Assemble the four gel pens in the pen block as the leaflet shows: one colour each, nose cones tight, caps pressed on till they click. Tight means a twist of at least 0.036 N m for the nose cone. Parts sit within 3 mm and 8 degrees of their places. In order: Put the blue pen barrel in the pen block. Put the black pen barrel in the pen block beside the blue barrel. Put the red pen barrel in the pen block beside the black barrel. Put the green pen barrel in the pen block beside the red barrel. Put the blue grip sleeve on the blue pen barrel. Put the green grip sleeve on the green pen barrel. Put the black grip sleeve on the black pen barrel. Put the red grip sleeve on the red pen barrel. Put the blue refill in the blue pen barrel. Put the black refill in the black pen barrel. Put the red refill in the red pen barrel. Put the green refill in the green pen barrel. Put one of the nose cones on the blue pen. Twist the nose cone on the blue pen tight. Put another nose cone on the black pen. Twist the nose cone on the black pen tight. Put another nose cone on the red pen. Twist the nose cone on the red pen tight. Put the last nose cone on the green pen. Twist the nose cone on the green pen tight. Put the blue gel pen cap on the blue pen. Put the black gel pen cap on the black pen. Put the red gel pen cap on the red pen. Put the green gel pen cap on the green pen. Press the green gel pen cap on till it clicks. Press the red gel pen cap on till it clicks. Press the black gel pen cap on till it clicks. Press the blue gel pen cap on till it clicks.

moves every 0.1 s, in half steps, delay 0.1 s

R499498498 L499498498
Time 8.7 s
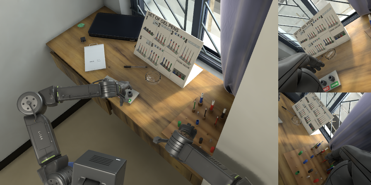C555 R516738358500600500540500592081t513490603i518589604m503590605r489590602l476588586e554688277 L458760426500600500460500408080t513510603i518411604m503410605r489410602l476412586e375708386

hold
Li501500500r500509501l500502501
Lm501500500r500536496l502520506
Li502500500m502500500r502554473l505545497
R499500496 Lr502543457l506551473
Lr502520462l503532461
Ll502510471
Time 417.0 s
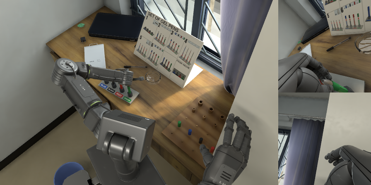C555 R525633312510542590558424529081t513490603i518589604m503590605r489590602l476588586e481676211 L456791468500600500521500402007t512471605i520452606m505450605r492466552l482467548e401707424

L499498496501616502500
L499498496502622499500
L497498499502624499500
L498496501502624499500
L499496503502624499500
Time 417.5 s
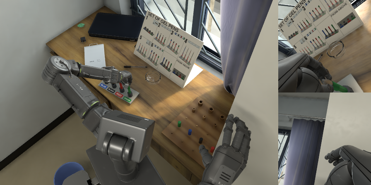C555 R525633312510542590558424529081t513490603i518589604m503590605r489590602l476588586e481676211 L456791468499600500435500424007t513471605i520452606m505450605r492466552l482467548e400694418

L503496501501624497500e605448553
L504498501499626498500
L503500497498626501500
L499500496499624503500
L497500497499624503500
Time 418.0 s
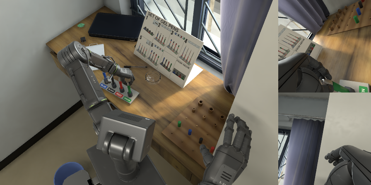C555 R525633312510542590558424529081t513490603i518589604m503590605r489590602l476588586e481676211 L456791468500600501400500505007t513471605i520452606m505450605r492466552l482467548e417689429

L497500497498622501500
L497500499498614501500t499497499i500502500l500500499
L497500499499570503500t499499500i500501500m500501500l500500499
L499500498501516502500t499501500i500499500m500499500l500500501
L501498497500456500500t499502500i500498500l500500501
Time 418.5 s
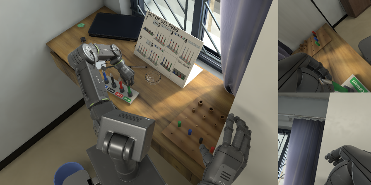C555 R525633313510542590558424529081t513490603i518589604m503590605r489590602l476588586e481676211 L456791468500600500424500565008t514472605i520452606m505450605r492466552l482467547e421698434

L501498496499414498500t500502500i500498500m500497500
L499498496499388498500t500503500i500497500m500497500
L499498496500378500500t500505500i500494500m500495500r500500501
L497498497500376500500t500504500m500497500r500500502l500500501
L497498497500376500500m500498500
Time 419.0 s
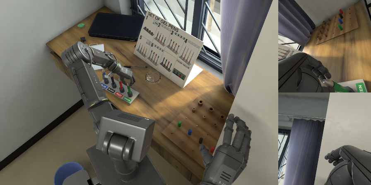C555 R525633312510542590558424529081t513490603i518589604m503590605r489590602l476588586e481676211 L456791468501600501400501496019t513477605i520445606m505445605r492466553l482467548e416689428

L497498497500378500500r500500502l501500501
L498498494498380501500r500500502l501500501
L498500494498382501500t499500500e399564450
L502500493498380501500t499496499i500505499m500502500l500500501
L503498497500378500500t500493499i500507499m500505500
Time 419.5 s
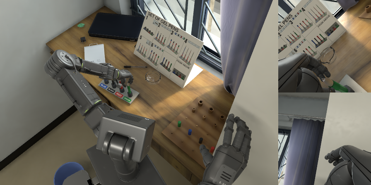C555 R525633312510542590558424529081t513490603i518589604m503590605r489590602l476588586e481676211 L455791467500600499439500421019t512477605i520445606m505445605r492466555l482467550e398695418

L506496500503382501500t500494500i500507500m500505500
L505496502503414501500t500496500i500505500m500505500
L505496502503452501500t500497500i499500500m500505500
Lt500499500i500502500m500501500
Lt501496499i500503499m500501499r500500499l500500499
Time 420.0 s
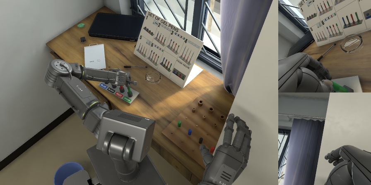C555 R526633313510542590558424529081t513490603i518589604m503590605r489590602l476588586e481676211 L456791467500600500491500400009t512472605i520451606m506450606r492466555l482467550e396704419

Li500504499r500500498l500500498
Lt501494499m500503499
Lr499500498l500500498
Lt500494498i499503499
Lt501491497i499505499m499505498r500500498l500499498
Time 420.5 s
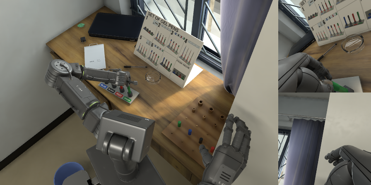C555 R525633312510542590558424529081t513490603i518589604m503590605r489590602l476588586e481676211 L456791468500600500491500400007t513471605i520452605m506450606r492466553l482467548e397704419

Lt501490496r500500498
L502498499500514500500t501490497i499506498m499506497r500500498l501499498
L499498498500530500500r500500498l501499498
L499498498500554500500m500506497r500500498
L499500498500572500500t501490497r500499498l500500498
